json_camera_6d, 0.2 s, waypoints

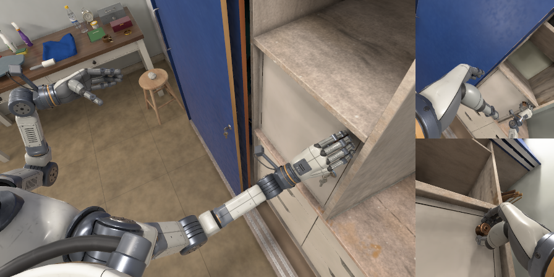R 340 2 659, 87 -47 17, 2 -30 -95, 35, tips 15 20 125, 21 70 126, 4 70 125, -12 71 122, -28 75 109. L -276 -144 705, 97 22 -5, -22 80 -56, 96, tips 15 12 123, 21 -106 124, 4 -106 125, -13 -107 122, -28 -104 102. Camera 984, -15 -59 -79
{"right": {"position": [0.340, 0.002, 0.659], "rotation": [-0.496, -0.832, 0.249, 0.023, -0.299, -0.954], "gripper": 0.035, "thumb": [0.015, 0.020, 0.125], "index": [0.021, 0.070, 0.126], "middle": [0.004, 0.070, 0.125], "ring": [-0.012, 0.071, 0.122], "little": [-0.028, 0.075, 0.109]}, "left": {"position": [-0.276, -0.144, 0.705], "rotation": [0.082, -0.555, -0.828, -0.215, 0.801, -0.559], "gripper": 0.096, "thumb": [0.015, 0.012, 0.123], "index": [0.021, -0.106, 0.124], "middle": [0.004, -0.106, 0.125], "ring": [-0.013, -0.107, 0.122], "little": [-0.028, -0.104, 0.102]}}

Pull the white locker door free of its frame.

{"right": {"position": [0.340, 0.002, 0.659], "rotation": [-0.496, -0.832, 0.247, 0.025, -0.299, -0.954], "gripper": 0.026, "thumb": [0.015, 0.025, 0.125], "index": [0.021, 0.064, 0.126], "middle": [0.004, 0.065, 0.125], "ring": [-0.012, 0.066, 0.122], "little": [-0.028, 0.070, 0.109]}, "left": {"position": [-0.276, -0.144, 0.705], "rotation": [0.082, -0.555, -0.828, -0.216, 0.801, -0.559], "gripper": 0.096, "thumb": [0.015, 0.012, 0.123], "index": [0.021, -0.106, 0.124], "middle": [0.004, -0.106, 0.125], "ring": [-0.013, -0.107, 0.122], "little": [-0.028, -0.104, 0.102]}}
